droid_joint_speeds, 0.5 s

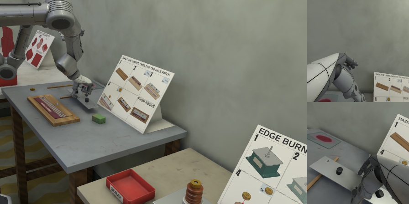R joints 95 38 -114 95 -134 35 -72, 641 -45 42, -2 21 -98, 99 10 0, 30, tips 14 16 125, 17 77 124, 7 49 67, -11 47 60. L joints 33 16 -11 133 19 -84 71, 639 112 346, 41 -73 -55, -91 -31 -26, 104, tips 9 10 133, 25 -112 135, 7 -113 135, -11 -113 131. Torso joints 774. Camera 199 -1450 558, 51 79 -34, 86 -51 9

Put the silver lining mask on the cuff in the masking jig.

[0.01, -0.02, 0.09, 0.13, 0.02, 0.44, 0.38, 0.85, 0.000, 0.000, 0.000, 0.000, 0.000, 0.000, 0.000, 0.000, 0.000, 0.000, 0.000, 0.000, 0.01, 0.00, 0.00, 0.00, 0.01, -0.01, 0.01, 0.00, 0.000, 0.000, 0.000, 0.000, 0.000, 0.000, 0.000, 0.000, 0.000, 0.000, 0.000, 0.000, -0.005]
